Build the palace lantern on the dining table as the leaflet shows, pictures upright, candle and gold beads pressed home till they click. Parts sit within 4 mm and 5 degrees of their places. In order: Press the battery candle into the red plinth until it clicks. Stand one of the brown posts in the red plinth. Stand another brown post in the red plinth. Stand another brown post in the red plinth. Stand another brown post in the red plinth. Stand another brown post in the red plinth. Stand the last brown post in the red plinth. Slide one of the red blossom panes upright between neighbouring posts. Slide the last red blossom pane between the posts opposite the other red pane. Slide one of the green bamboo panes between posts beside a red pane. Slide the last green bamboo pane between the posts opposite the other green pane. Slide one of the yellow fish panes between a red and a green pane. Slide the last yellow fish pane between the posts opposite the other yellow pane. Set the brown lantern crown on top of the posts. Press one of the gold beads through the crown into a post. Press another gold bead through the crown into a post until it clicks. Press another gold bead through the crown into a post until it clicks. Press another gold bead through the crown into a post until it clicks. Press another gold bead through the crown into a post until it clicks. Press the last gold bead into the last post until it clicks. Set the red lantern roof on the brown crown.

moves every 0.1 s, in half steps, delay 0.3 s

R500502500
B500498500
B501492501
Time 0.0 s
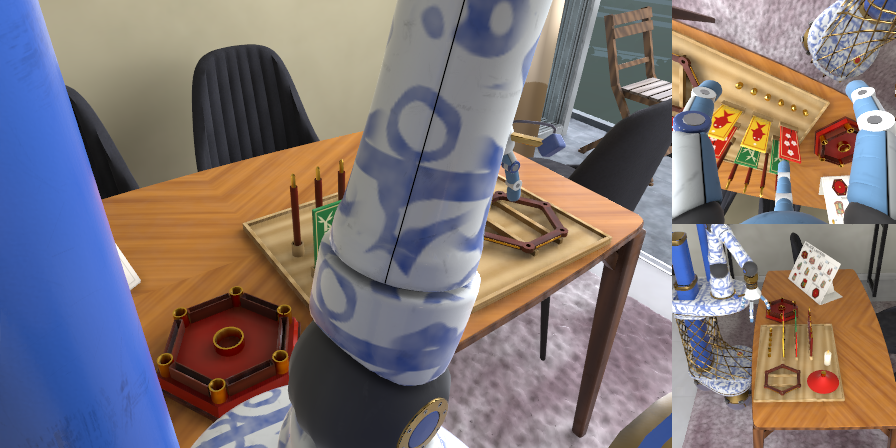C535 R544597395499600499410499456142t500418647i571541647m429541647e523496327

B502484503
B503476504
B504469505
B505462506
B505456506
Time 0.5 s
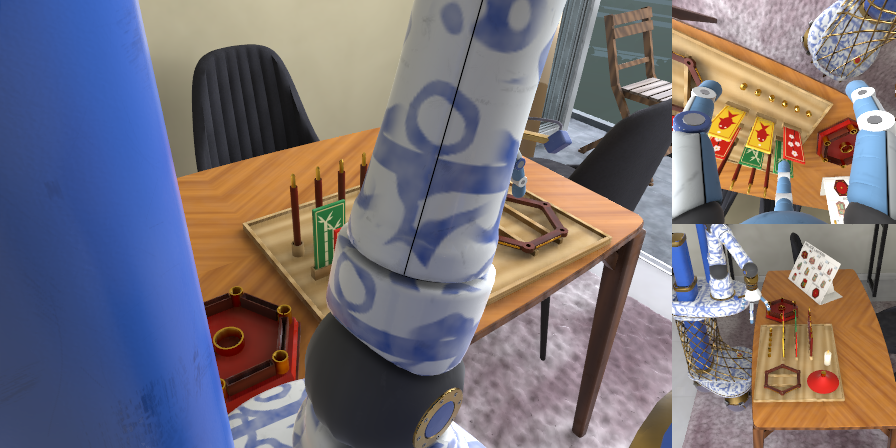C535 R547597398499600499410499456142t500418647i571541647m429541647e526496329

B506451507
B507447508
B507445508
B507443509
B507442509
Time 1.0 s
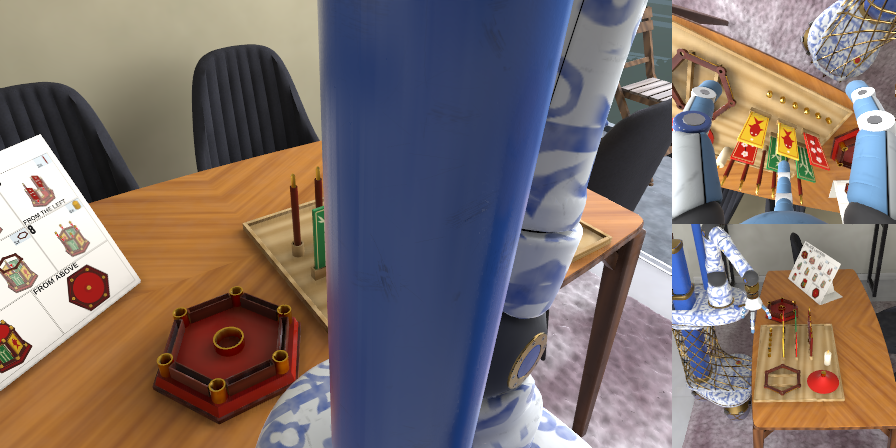C535 R566597413499600499412499453142t500418647i571541647m429541647e548496344

B507442509
B507445508
B507448508
B506452507
B505457506
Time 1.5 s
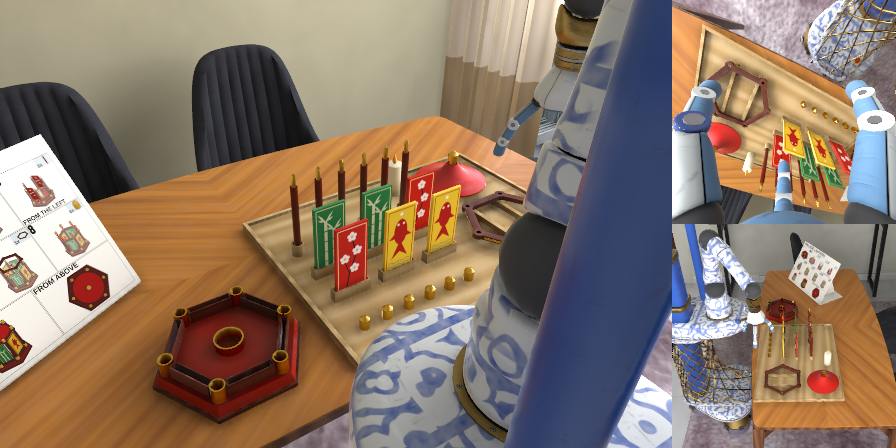C535 R588597432499600499413499450142t500418647i571541647m429541647e572496362

B504464506
B504470505
B503478503
B502486502
B501493501
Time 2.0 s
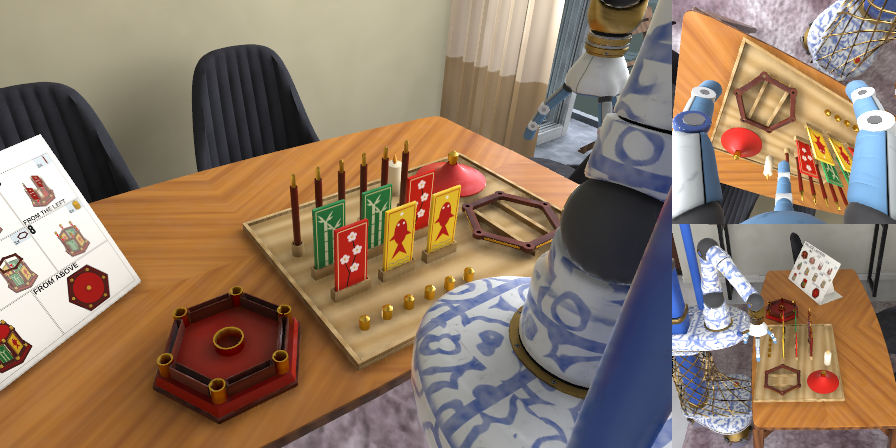C535 R602597445499600499414499448142t500418647i571541647m429541647e586496374

hold
hold
hold
R500498500
R500486500e497482497
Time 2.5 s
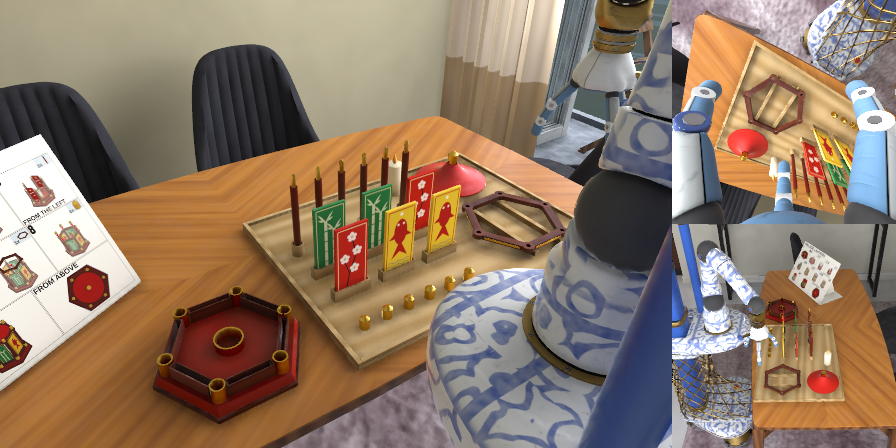C535 R606597448499600499415499448142t500418647i571541647m429541647e592496378

R500470500e497464499
R500458500e497454497
R500454500e496454495
R500454500e496456495
R500464500e499458498
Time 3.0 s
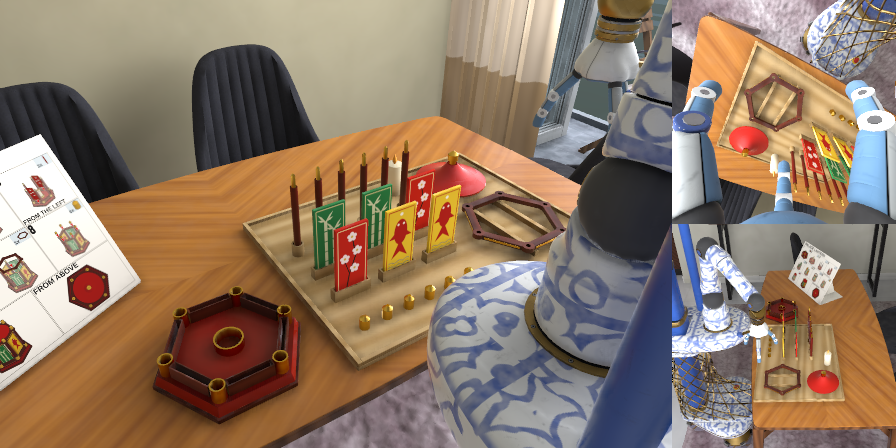C535 R606590448499600499415499448142t500418647i571541647m429541647e591490378

R500480500e500468500
hold
hold
hold
hold
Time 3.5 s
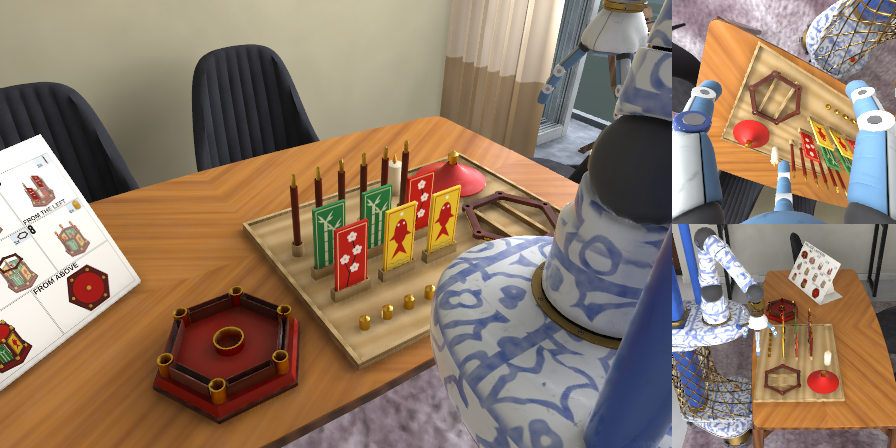C535 R606582448499600499415499448142t500418647i571541647m429541647e591481378

hold
R486510515500508500500t500505500i495497500m505497500
R469518534500518500500t500511500i491495500m509495500
R456526549500526500500t500511500i490494500m510494500
R448530556500532500500t500509499i491495499m509495499
R446532557502536499500t500507500i491495500m509495500
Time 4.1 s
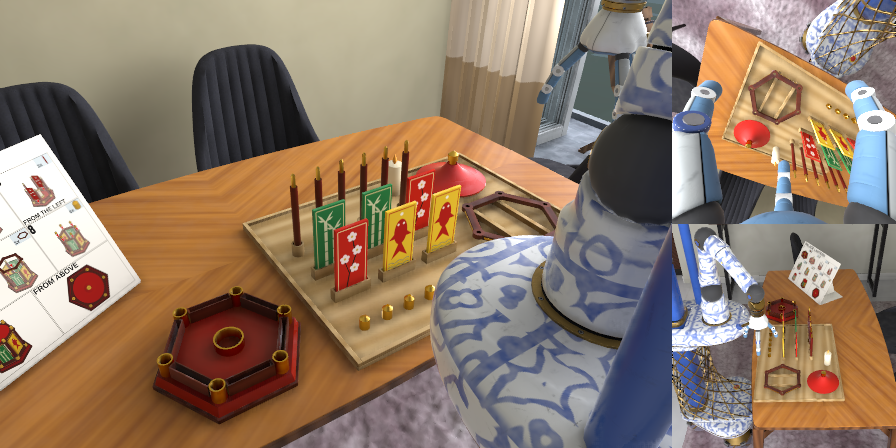C535 R605583449499600499413499450142t500420647i569540647m431540647e592482379

R446530557503536501500t500505500i490494500m510494500
R448530556503536501500t500506500i490494500m510494500
R451530553502538499500t500507500i490494500m510494500
R452528551502538499500t500508500i490494500m510494500
R452526551503536501500t500508500i490494500m510494500
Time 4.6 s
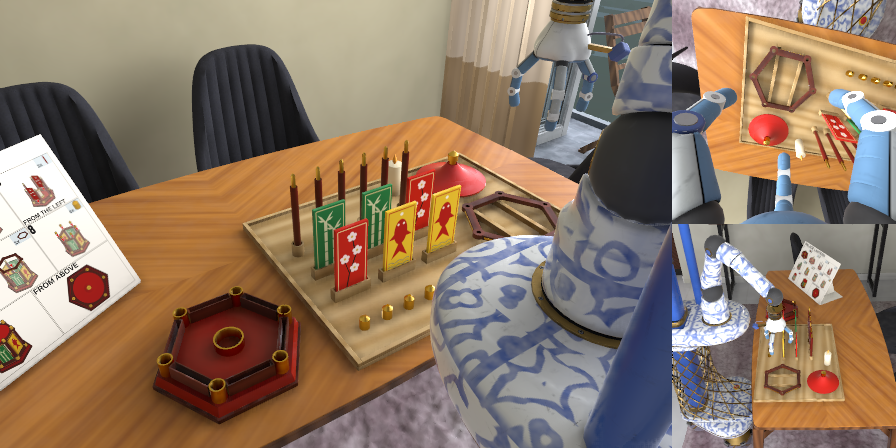C535 R591590464500600499403499478110t500435647i553531647m447531647e592488394

R452528551501536502500t500508500i490494500m510494500
R451528547501536502500t500509500i490495500m510495500
R447528542502536499500t500508500i495498500m505498500
R444528534502536499500t500511500i496498500m504498500
R438528530502538499500i499499500m501499500
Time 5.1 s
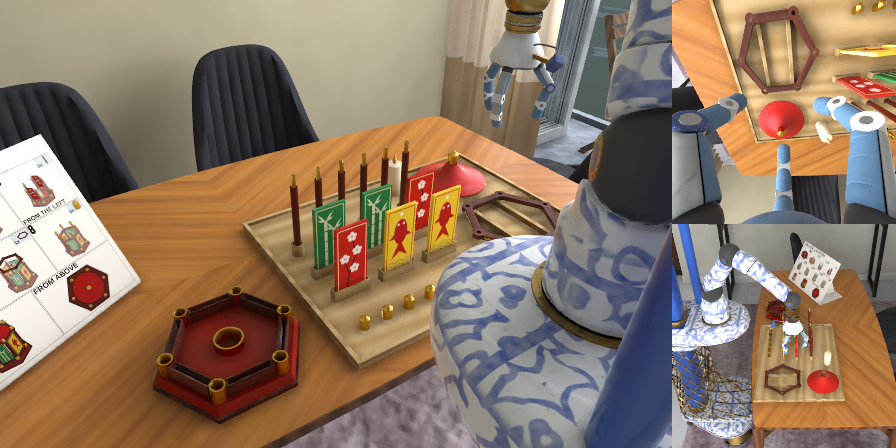C535 R578597478499600499401500513078t500447647i538522647m462522647e588496408

R437528526503538501500t500507499i488493497m512493497
R437528526503536501500t500502500i499499500m501499500
R435530527500536500500t500504499i497498499m503498499
R431534528500536500500t500502500i505503501m495503501
R429536529503536501500t500502500
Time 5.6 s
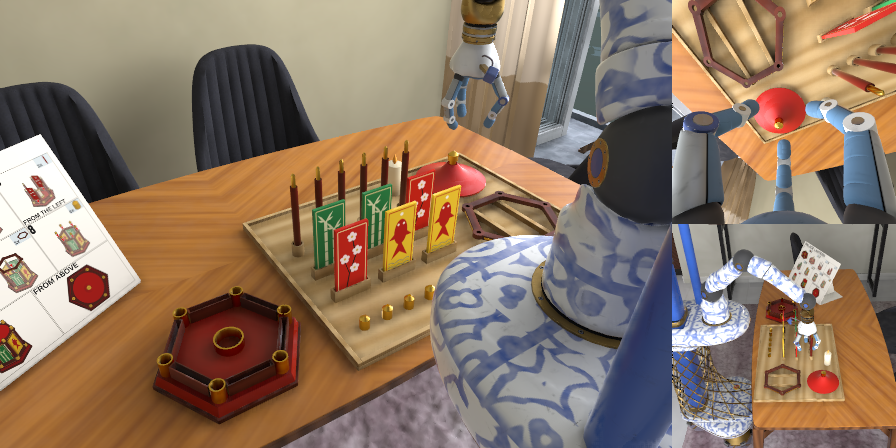C535 R561605488500600500413500549052t500461646i527516646m473516646e576505419

R428538531503536501500
R428542531502536499500
R431544528502530499500
R443544524503524501500
R464538517501516502500
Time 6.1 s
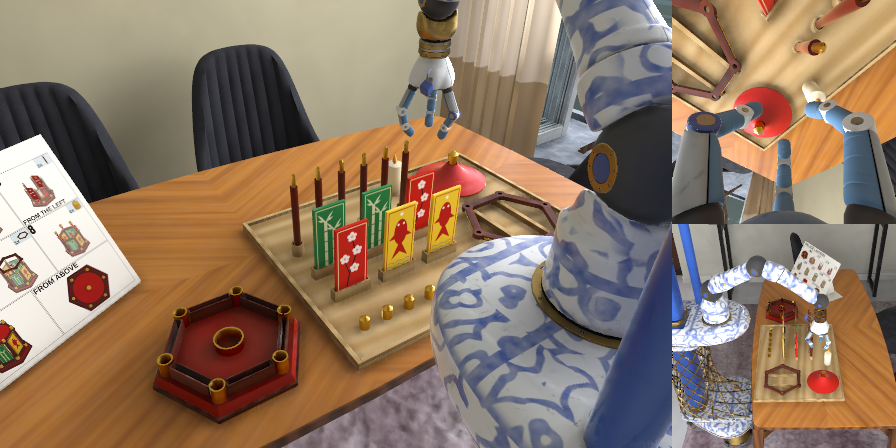C535 R542615496500600499434500576056t500464646i531518647m469518647e562518427

R480532509501510502500
R492518503
R498506501
hold
R500502500
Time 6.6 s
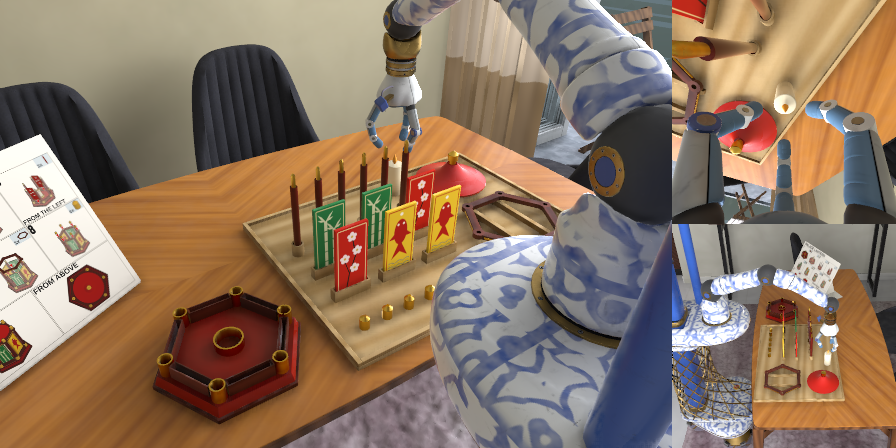C535 R531624501500600499449500586056t500464646i531518647m469518647e556528431

hold
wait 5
R501504502
hold
R502502499
hold
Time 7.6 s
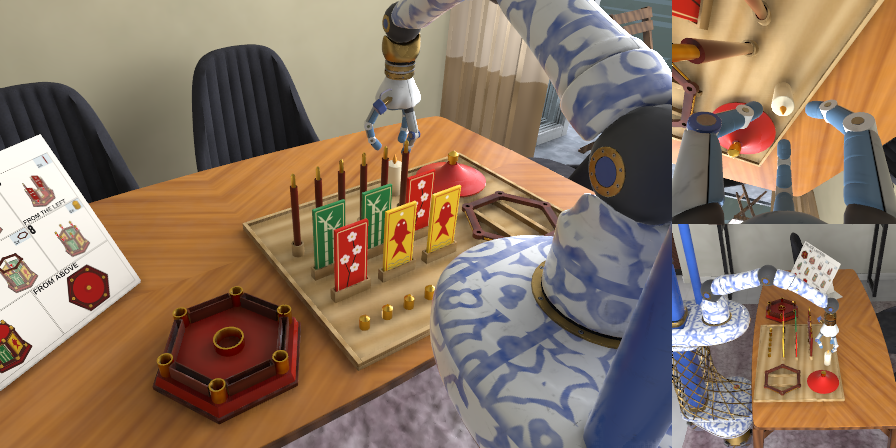C535 R531624501500600500448500586056t500464646i531518647m469518647e556528431

R502512499
R503532501500498500500
R503550503
R503560501
R500558500
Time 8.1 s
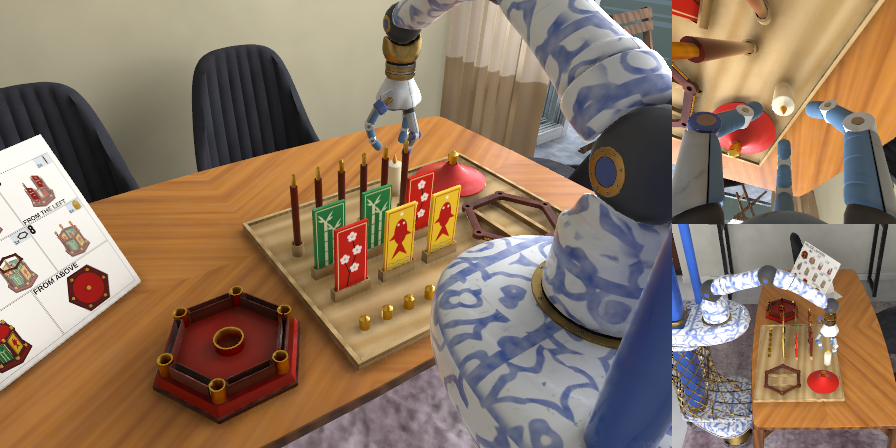C535 R532625501500600500448500586056t500464646i531518647m469518647e556529431

R500546500502500499500
R500530500
hold
hold
hold
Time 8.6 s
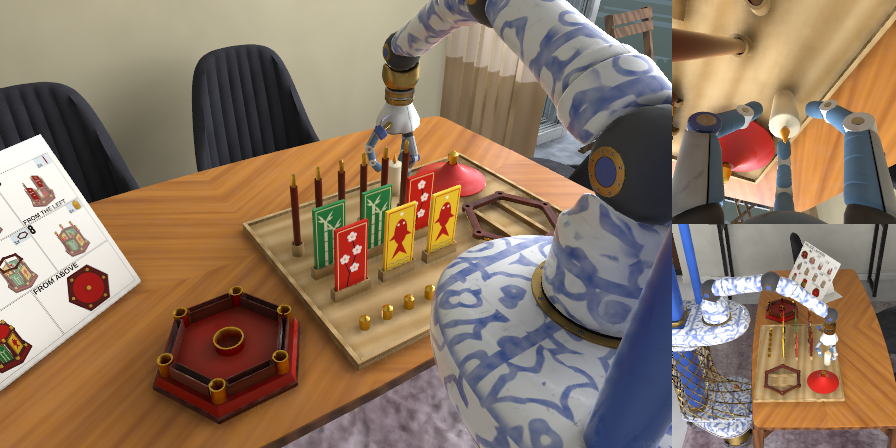C535 R532639501500600500448500585056t500464646i531518647m469518647e555537434

R500502500t500505500i495497500m505497500
R500504500t500510500i490494500m510494500
Rt500511500i490494500m510494500
R500504500t500505500i496497500m504497500
Rt500508498i489494496m511494496
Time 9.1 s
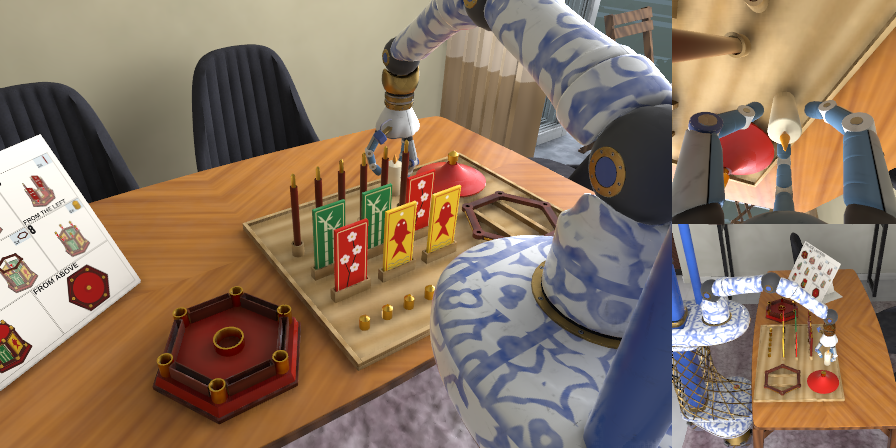C535 R532640501500600500448500585051t500467646i529517647m471517647e555538434

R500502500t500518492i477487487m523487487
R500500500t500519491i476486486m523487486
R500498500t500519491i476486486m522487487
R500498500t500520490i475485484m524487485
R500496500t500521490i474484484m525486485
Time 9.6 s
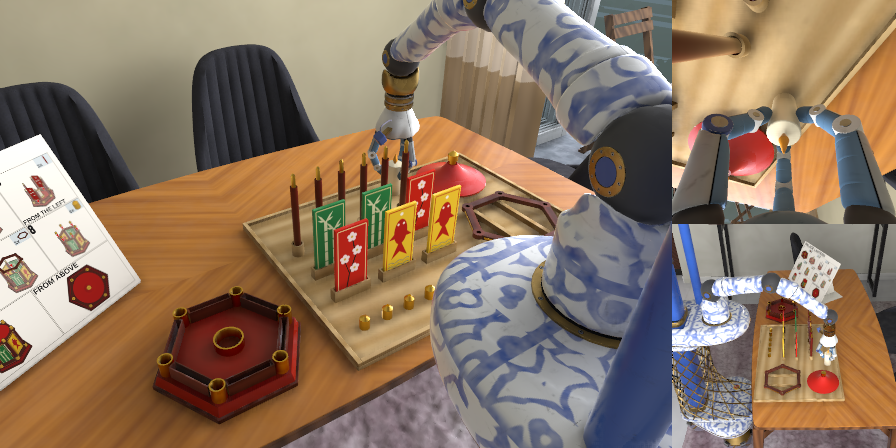C535 R532641501500600500448500585030t500477645i520512646m481511645e555538434

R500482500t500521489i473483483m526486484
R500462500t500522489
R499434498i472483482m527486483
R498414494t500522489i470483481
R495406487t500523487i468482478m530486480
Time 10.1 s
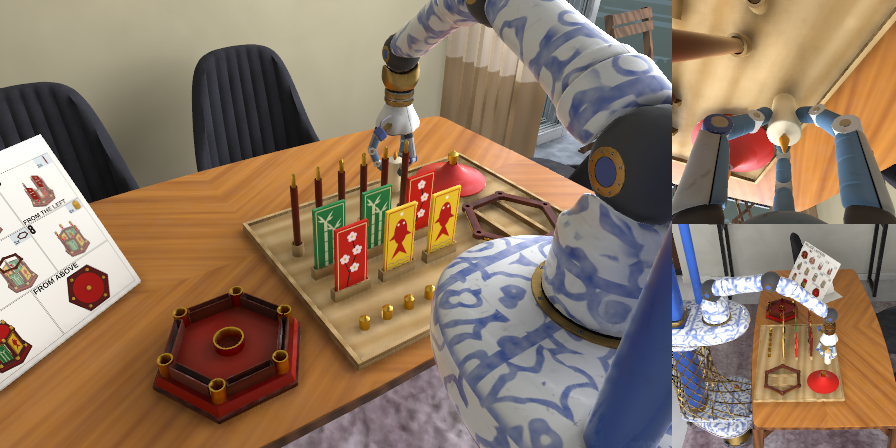C535 R532636501500600500448500585029t500478645i521511646m481509645e555535433

R490406482t500526485i465480475m533484477
R482406472t500527485i465479474m534484476
R478412461t500526485
R472420450
R465430440
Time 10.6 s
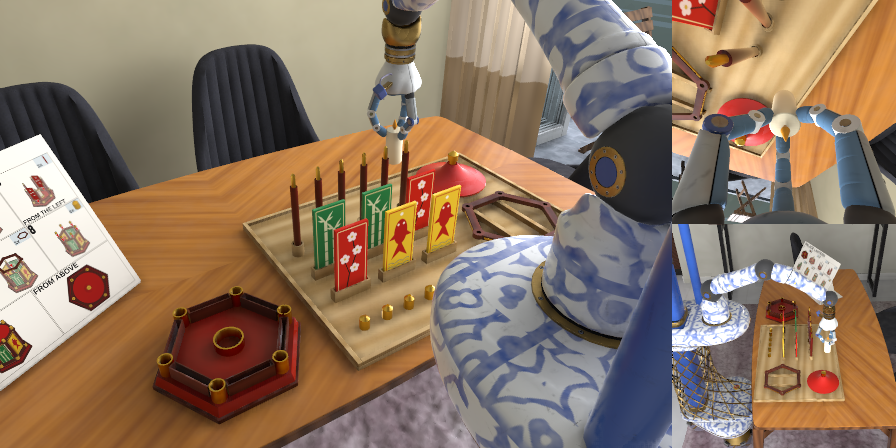C535 R530611498500600501448499585029t500478645i520512646m481509645e556518426

R457442430
R452454423
R451468420
R450480416
R446490411e494464453
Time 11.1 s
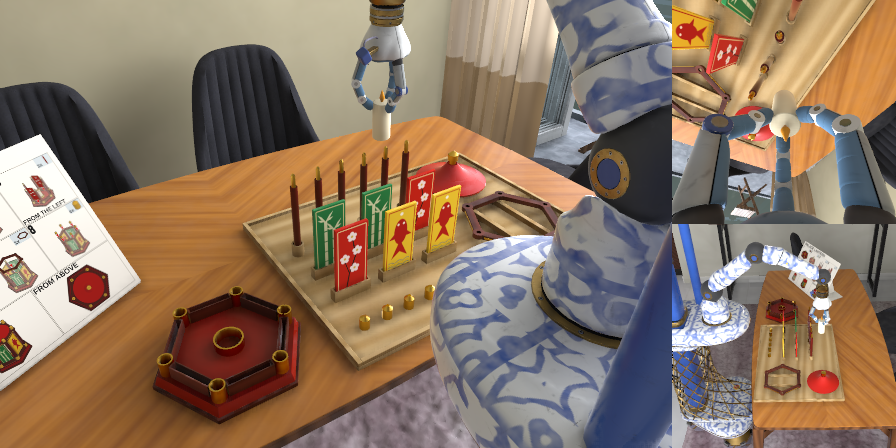C535 R521594483500600501448499585028t500478645i521512646m481510645e555505415

R445496407i465479473m534485476
R445500407
R443502408
R443504408
R445504407
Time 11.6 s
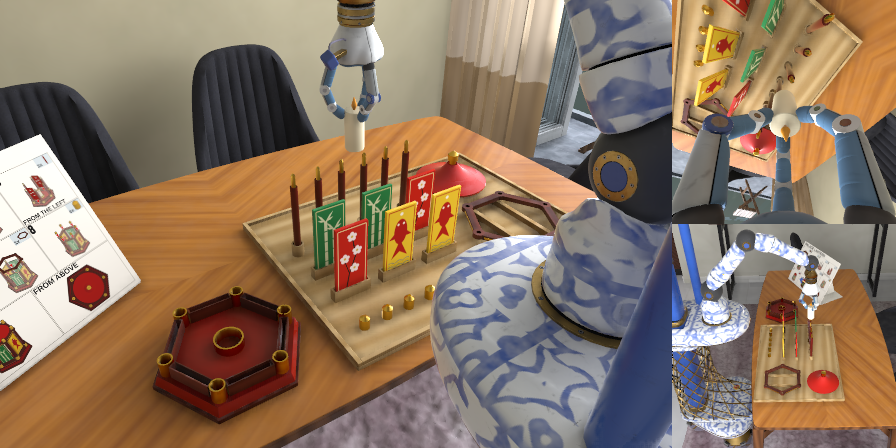C535 R505589457500600501448499585028t500479645i521512646m481510645e551492399

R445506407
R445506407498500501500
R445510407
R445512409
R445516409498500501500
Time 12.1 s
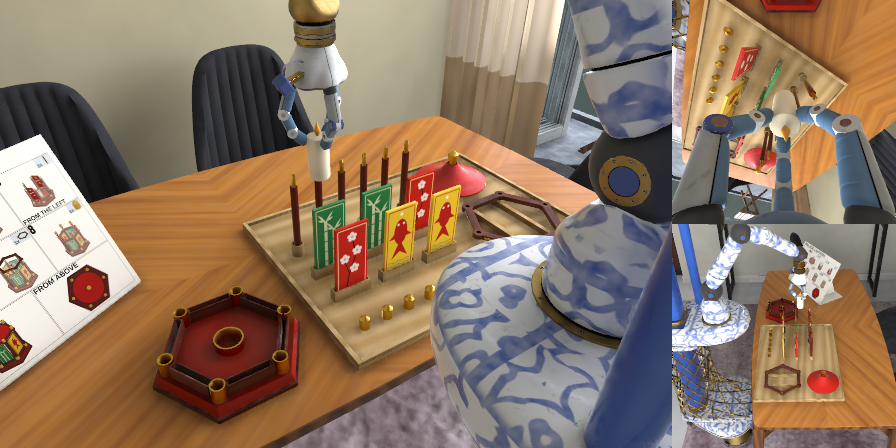C535 R489590432500600501448499585028t500479645i521512646m481510645e546489389

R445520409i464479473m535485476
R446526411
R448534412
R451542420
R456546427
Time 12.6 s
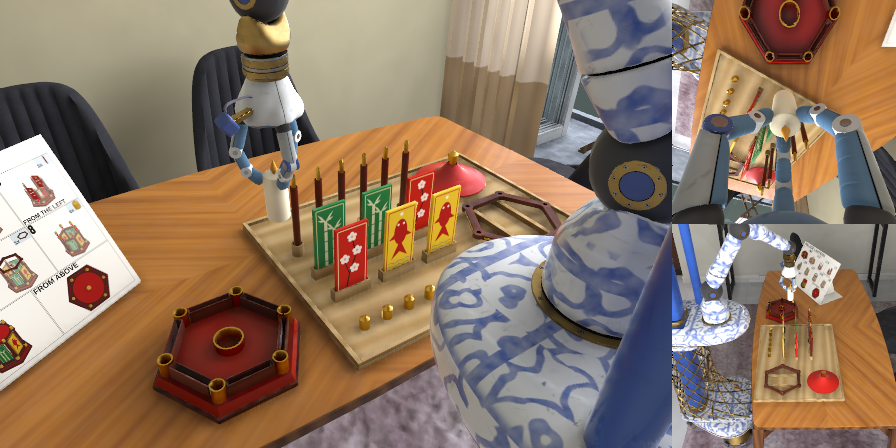C535 R474595408501600501448500585028t500479644i521512646m481510645e538489382

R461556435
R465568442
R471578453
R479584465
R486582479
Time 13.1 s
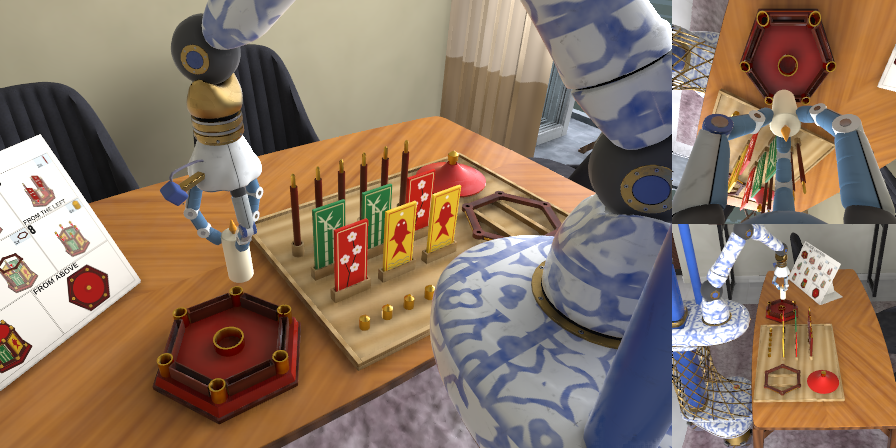C535 R463607390501600500448500585028t500479644i521512646m481510645e528494379

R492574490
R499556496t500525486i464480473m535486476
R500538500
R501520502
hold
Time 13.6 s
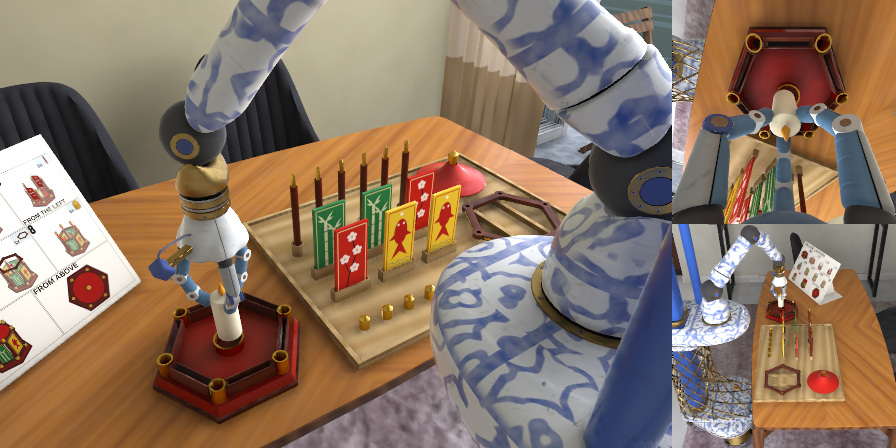C535 R459627383501600500448500585028t500479644i521512646m482510645e515505378

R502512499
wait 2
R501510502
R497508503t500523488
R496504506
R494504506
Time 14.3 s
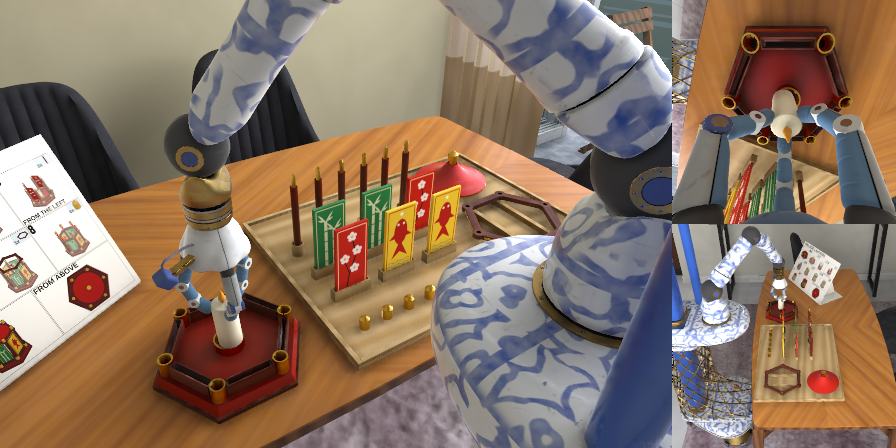C535 R459629383500600500448500585028t500480644i521513646m482512645e514507378

R496508506
R499510503
R500512500
R500512500
R503512501
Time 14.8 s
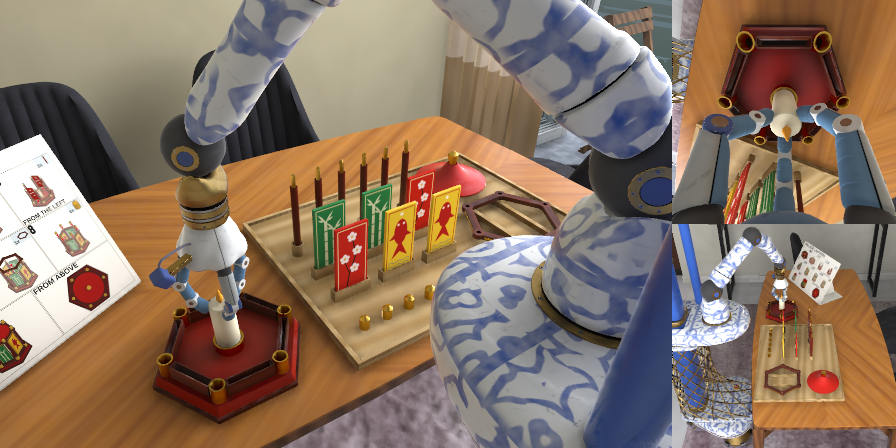C535 R458630384501600500448500585028t500479644i522512646m482511645e513509379

R503512501
R500514500i462481472
R500516500
R500518500
R500522500
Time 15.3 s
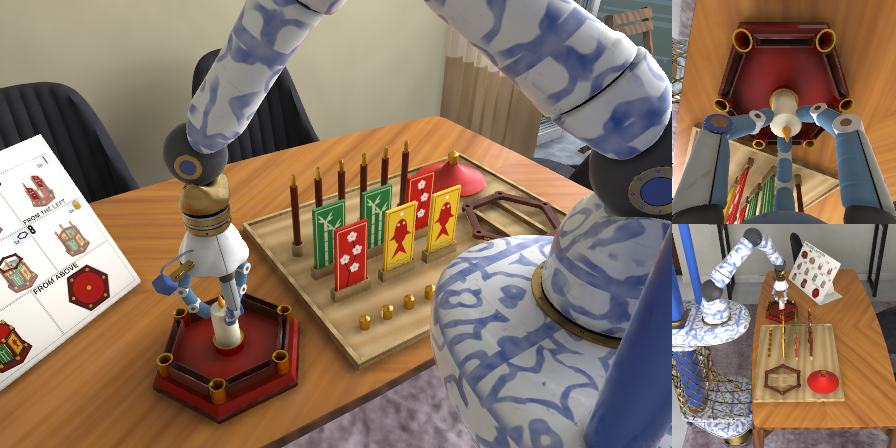C535 R458633384500600500448500585028t500479644i522512646m482511645e512510379

R499526503t500526486i464480475m532481476
R499530503
R498504501500500500500
hold
hold
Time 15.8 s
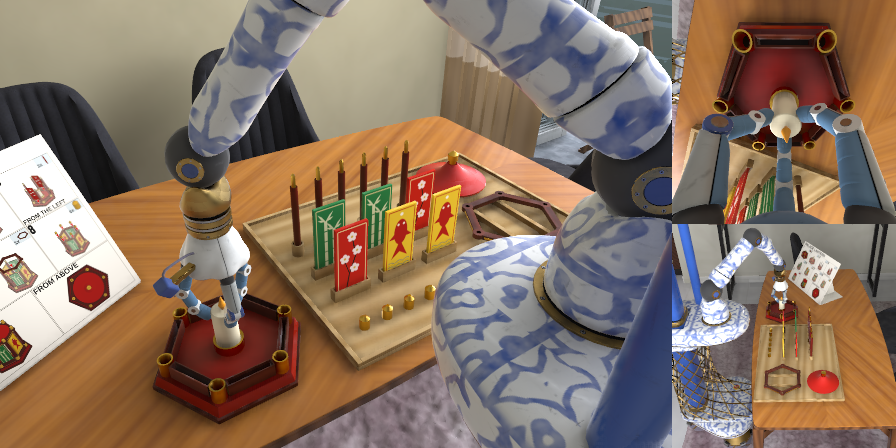C535 R458633384500600500448499585028t500479644i521512645m482511644e511510379

hold
hold
hold
R499504503
R501496502
R500484500
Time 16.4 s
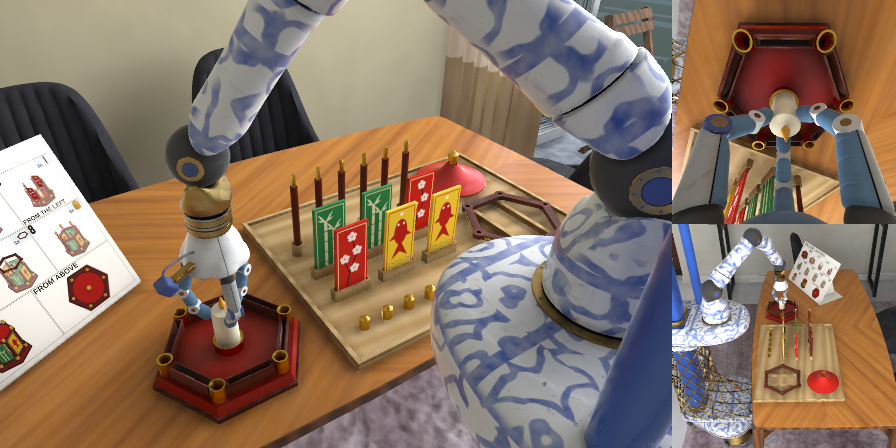C535 R458633384500600500447499585028t500479645i521511645m482510644e512510379

R498478501
R498474501500500500500
R500478500
hold
Rt500525486i466480475m532483477
hold
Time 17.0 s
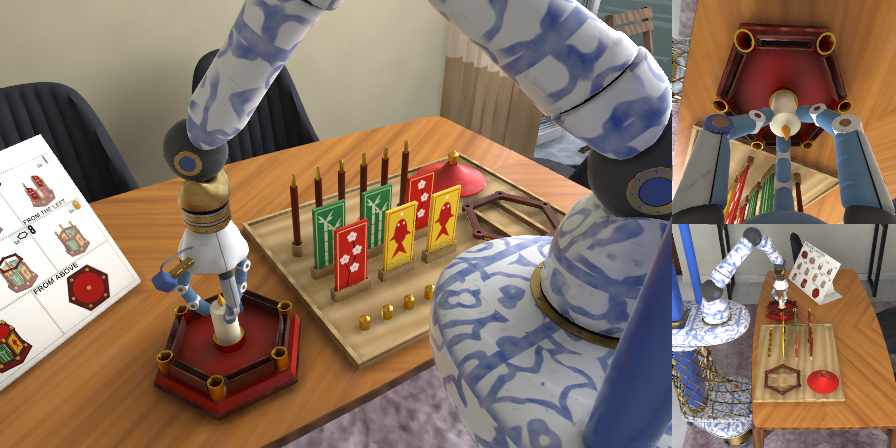C535 R458631385500600500447500585029t500479645i521512646m481510645e513508379

hold
hold
Rt500524486i467480476m531484478
hold
hold
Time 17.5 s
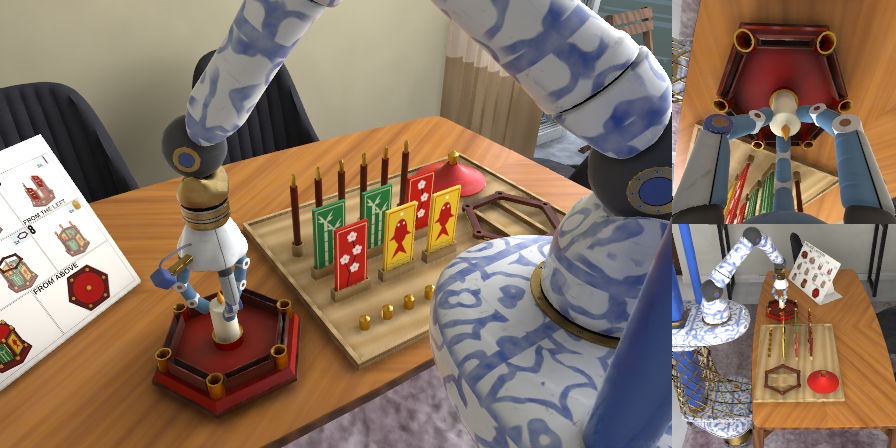C535 R458630384500600500447500585029t500478645i521512646m481510645e513508379

R502488499
R502484499
R502480499
R501470502
R501470502
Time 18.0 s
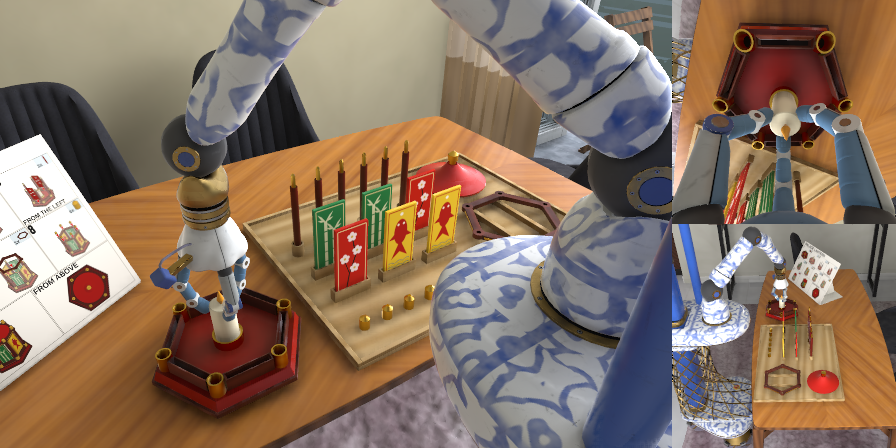C535 R458630384500600500447500585029t500478645i521511646m481510645e513508379

R502476499
R502480499
R502480499
hold
R500496500
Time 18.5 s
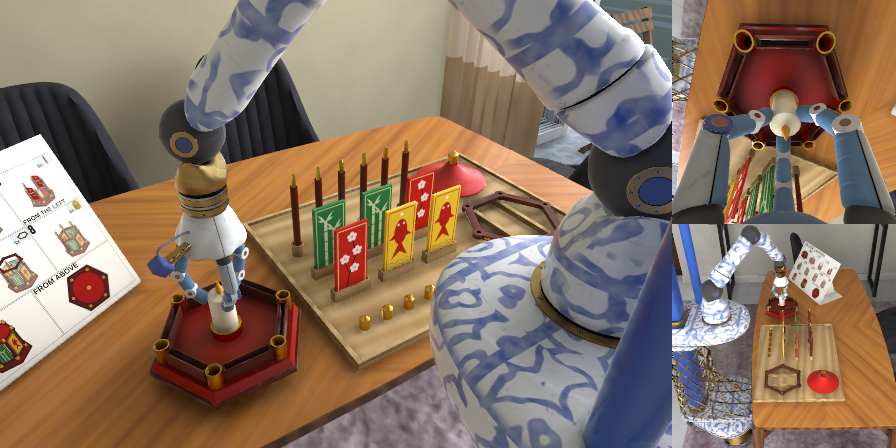C535 R458626385500600500447500585029t500478645i521511646m481510645e515506379

R500502500
R502504499
R502502499i466481475m531483477
R502502499
R502502499
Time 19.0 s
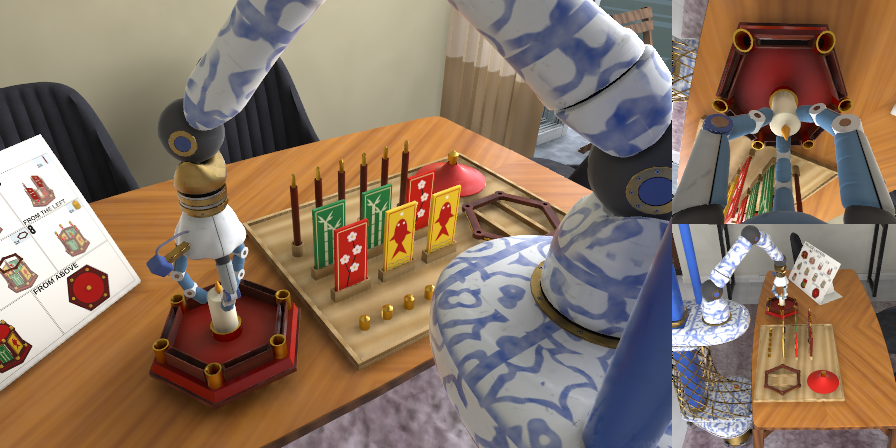C535 R458626385500600500447500585029t500478645i521511646m481510645e515506379

R502502499
R502504499
R502502499
R502502499
R502502499
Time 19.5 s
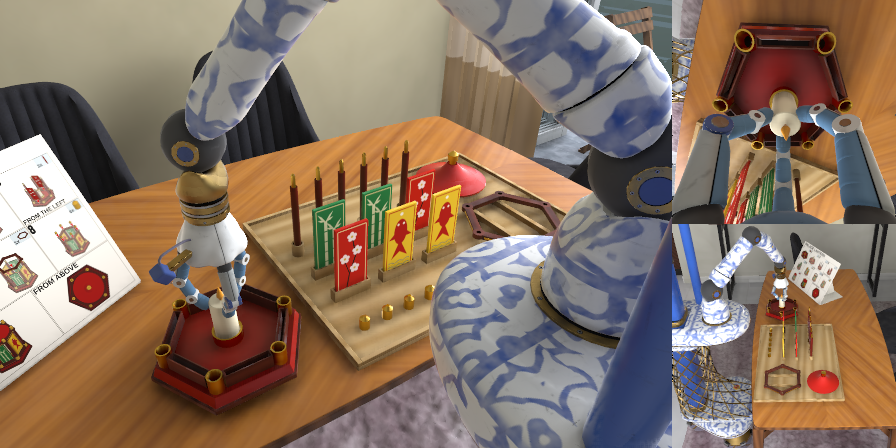C535 R458629385500600500447500585029t500478645i521512646m481510645e513508379

R502502499
R502498499
hold
hold
hold
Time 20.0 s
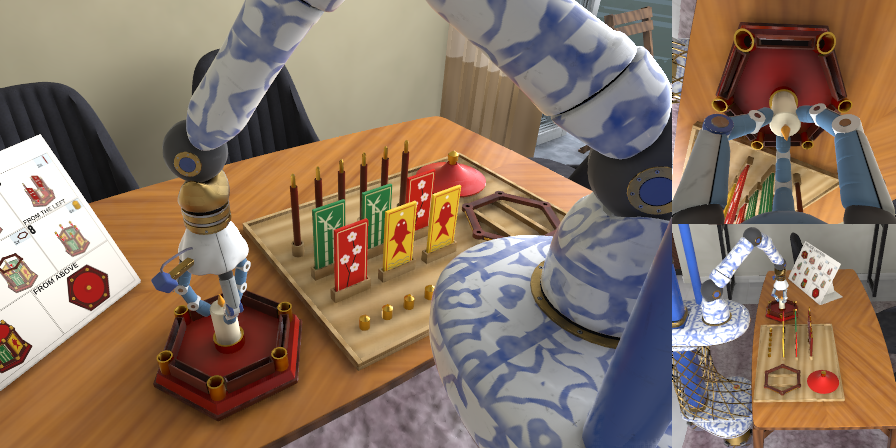C535 R458632385500600500447500585029t500478645i521512646m481510645e512509379

hold
R500492500
R500496500
R500498500
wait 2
R502496499
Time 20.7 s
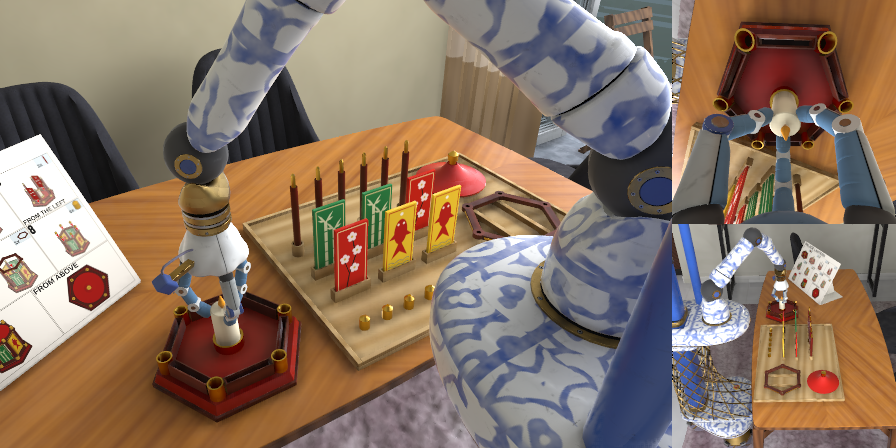C535 R458633385500600500447500585029t500478645i521512646m481510645e512509379

R502500499
R500504500
Rt500525485i466480475m532483476
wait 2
R502512499t500518491i475486486m523488486
Rt500504499i494496498m506497498
R500508500t500499500i500500501m500500501
R500508500t500499500i501500500m499500500
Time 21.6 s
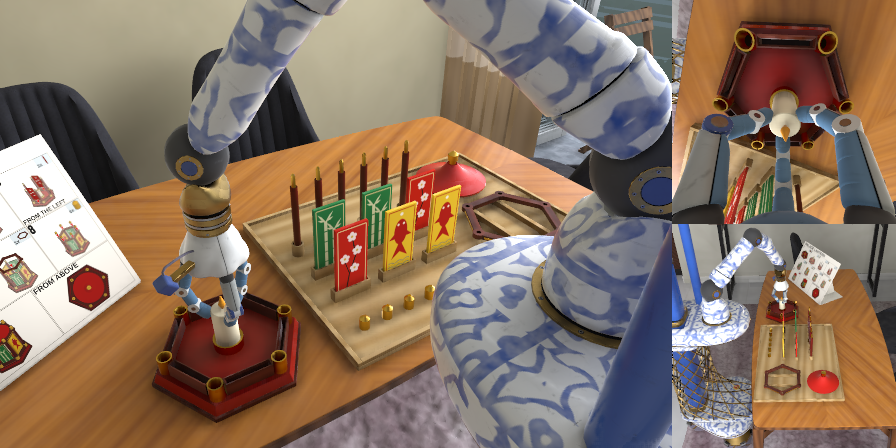C535 R458633385500600500447500585029t500478645i521512646m481509645e512510379

R502506499t500499500i501501500m499501500
R502498499t500498500i502501500m499501500
R502478499t500494500i504503500m495504500
R503456501t500493501i504503500m494505501
R507446514500498500500t500496501
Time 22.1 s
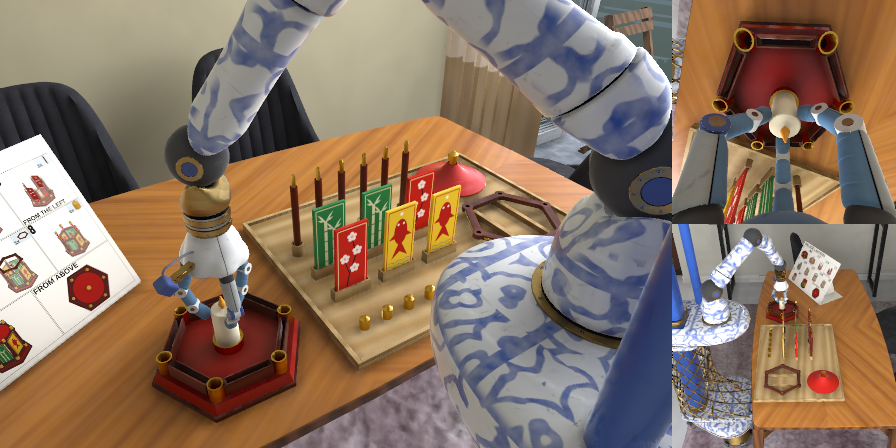C535 R458633385500600500447500585034t500476645i523513646m479511645e512510379

R510444530499494498500t500498501
R521446554499488498500
R528452575500484500500
R534460586500480500500
R535466589499478498500
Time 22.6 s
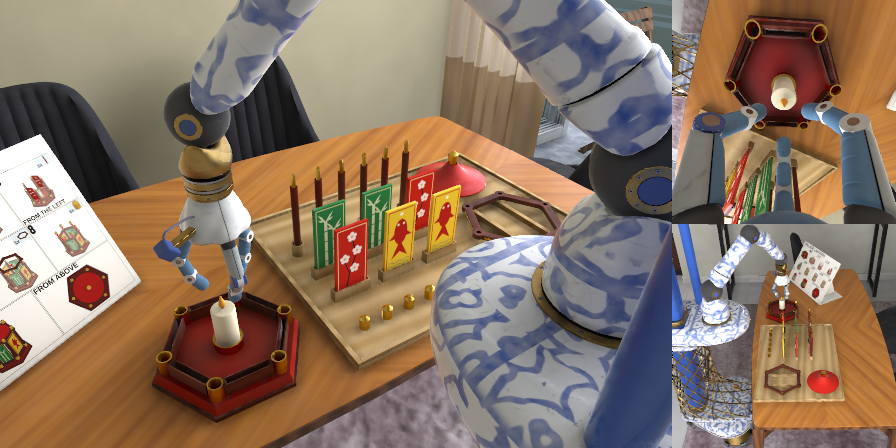C535 R460619391500600500443500582047t500469646i527516646m473515646e520502381

R534470592501476497500
R535472594501474497500
R535476594499474498500
R535478596500476500500
R535482594502476499500
